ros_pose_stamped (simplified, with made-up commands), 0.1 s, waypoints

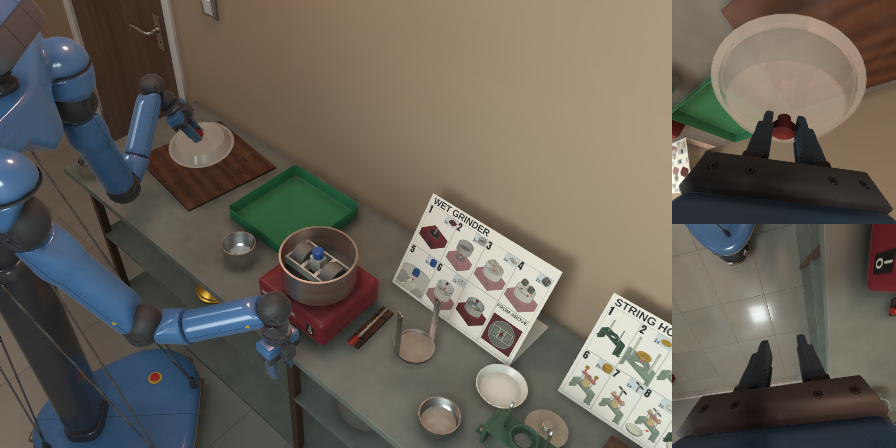R 568 -268 918, 0 0 -100, 73 68 0, 36. L 293 578 1006, 46 11 -88, -3 99 11, 31. Base. Camera 656 -1190 2278, 4 72 -69, 100 -5 0
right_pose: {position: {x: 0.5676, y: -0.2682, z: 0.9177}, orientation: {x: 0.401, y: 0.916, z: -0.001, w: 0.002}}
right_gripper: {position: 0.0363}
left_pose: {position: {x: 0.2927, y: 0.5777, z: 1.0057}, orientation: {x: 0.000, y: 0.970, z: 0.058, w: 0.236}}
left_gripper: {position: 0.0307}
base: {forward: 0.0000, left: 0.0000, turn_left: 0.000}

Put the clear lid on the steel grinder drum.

right_pose: {position: {x: 0.5677, y: -0.2684, z: 0.9182}, orientation: {x: 0.401, y: 0.916, z: -0.001, w: 0.001}}
left_pose: {position: {x: 0.3396, y: 0.5126, z: 1.0141}, orientation: {x: 0.002, y: 0.972, z: 0.053, w: 0.229}}
left_gripper: {position: 0.0000}
base: {forward: 0.0001, left: 0.0003, turn_left: -0.001}
